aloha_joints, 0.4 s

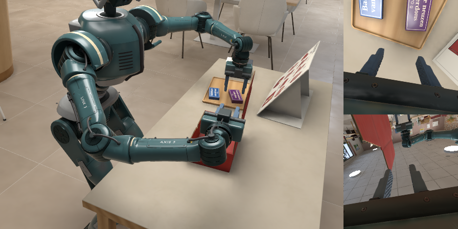R joints 60 40 -42 66 -34 83 -78, 542 -162 268, -10 99 0, -99 -10 -1, 35. L joints 84 63 -86 102 -92 89 -36, 452 322 97, 0 -1 -100, 97 25 -1, 66. Torso joints 329. Base. Camera 709 -992 746, -33 79 -52, 90 42 7
[1.472, 1.106, -1.503, 1.786, -1.609, 1.557, -0.634, 0.60, 1.040, 0.690, -0.736, 1.148, -0.599, 1.456, -1.356, 0.32, 0.329, 0.000, 0.000, 0.000]

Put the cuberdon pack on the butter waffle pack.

[1.368, 1.263, -1.465, 1.676, -1.643, 1.487, -0.712, 0.60, 1.036, 0.690, -0.739, 1.144, -0.597, 1.458, -1.365, 0.32, 0.332, 0.000, 0.000, 0.000]
